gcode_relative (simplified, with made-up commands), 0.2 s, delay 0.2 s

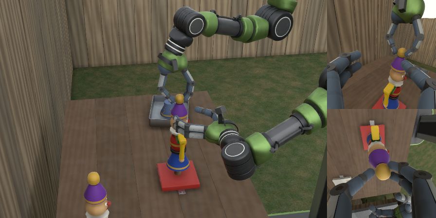R 558 4 325, -15 16 -97, -99 -7 14, 25, tips 0 -21 145, 12 20 147, -12 21 147. L 549 120 327, 62 -79 0, -79 -62 0, 75, tips 0 47 145, 12 -46 147, -12 -46 147. Base. Camera 774 1148 991, -12 -84 -52, -99 14 0

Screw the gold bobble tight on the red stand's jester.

T1 G91 G1 X-1.7 Y-0.1 Z0.3 A-0.6 B0.2 C-22.8 S4.4
T1 M100 (thumb) 0.0 12.5 -6.6
T1 M100 (index) 0.0 -13.9 -5.5
T1 M100 (middle) 0.0 -15.1 -4.5
T2 G91 G1 X0.0 Y0.0 Z0.0 A0.0 B0.0 C0.0 S76.4
